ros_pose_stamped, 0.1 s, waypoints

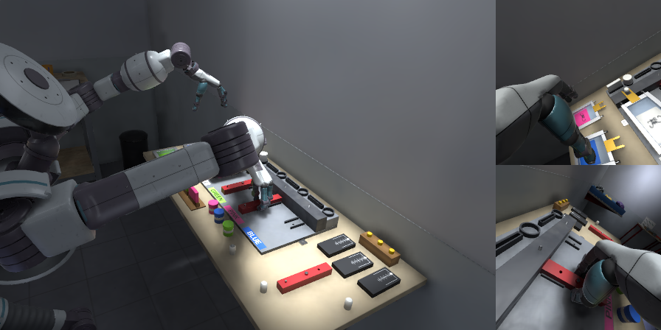R 804 -39 897, 1 -2 -100, -3 -100 2, 28, tips 21 33 153, 29 81 155, 6 81 155. L 823 433 1124, 1 0 -100, -100 0 -1, 119, tips 22 14 152, 30 -130 154, 6 -130 154. Base. Camera 189 -933 1616, 47 75 -46, 86 -51 4
right_pose: {position: {x: 0.8043, y: -0.0385, z: 0.8967}, orientation: {x: 1.000, y: -0.014, z: 0.003, w: 0.008}}
right_gripper: {position: 0.0278}
right_thumb: {thumb_x: 0.0208, thumb_y: 0.0327, thumb_z: 0.1532}
right_index: {index_x: 0.0293, index_y: 0.0807, index_z: 0.1552}
right_middle: {middle_x: 0.0061, middle_y: 0.0811, middle_z: 0.1548}
left_pose: {position: {x: 0.8232, y: 0.4331, z: 1.1237}, orientation: {x: -0.707, y: 0.708, z: -0.002, w: 0.002}}
left_gripper: {position: 0.1190}
left_thumb: {thumb_x: 0.0215, thumb_y: 0.0136, thumb_z: 0.1519}
left_index: {index_x: 0.0299, index_y: -0.1296, index_z: 0.1536}
left_middle: {middle_x: 0.0058, middle_y: -0.1302, middle_z: 0.1545}
base: {forward: 0.0000, left: 0.0000, turn_left: 0.000}

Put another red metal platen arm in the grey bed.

right_pose: {position: {x: 0.8048, y: -0.0384, z: 0.9025}, orientation: {x: 1.000, y: -0.013, z: 0.003, w: 0.008}}
right_gripper: {position: 0.0307}
right_thumb: {thumb_x: 0.0214, thumb_y: 0.0307, thumb_z: 0.1526}
right_index: {index_x: 0.0293, index_y: 0.0834, index_z: 0.1551}
right_middle: {middle_x: 0.0061, middle_y: 0.0844, middle_z: 0.1546}
left_pose: {position: {x: 0.8237, y: 0.4330, z: 1.1236}, orientation: {x: -0.707, y: 0.707, z: 0.000, w: 0.000}}
base: {forward: 0.0006, left: 0.0003, turn_left: 0.001}
